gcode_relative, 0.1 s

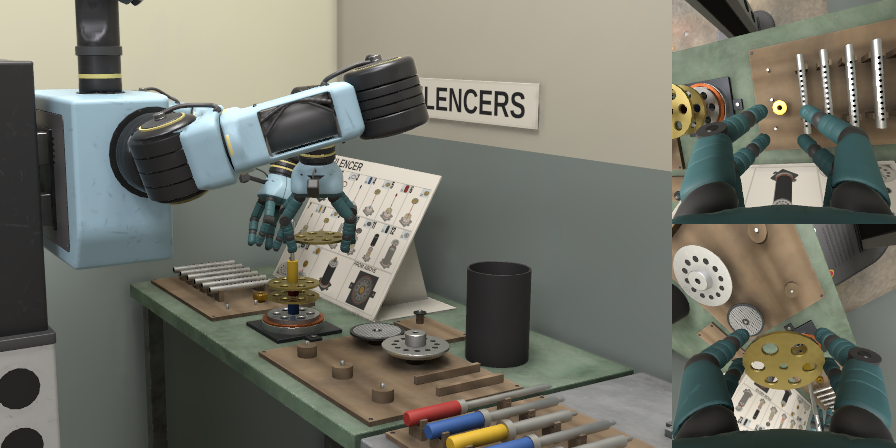R 391 -34 188, 8 13 -99, -84 55 0, 69, tips 19 -44 132, 19 40 133, -19 52 132, -19 -53 132. L 464 314 116, -36 -10 -93, 14 98 -17, 33, tips 19 24 131, 19 -25 132, -19 -24 131, -19 24 131. Base. Camera -359 -1374 502, 50 85 -18, 86 -51 0

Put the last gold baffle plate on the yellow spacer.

T1 G91 G1 X4.0 Y22.1 Z9.5 A0.1 B0.0 C1.0 S68.9
T2 G91 G1 X2.2 Y5.6 Z-7.9 A1.9 B1.3 C1.5 S33.0
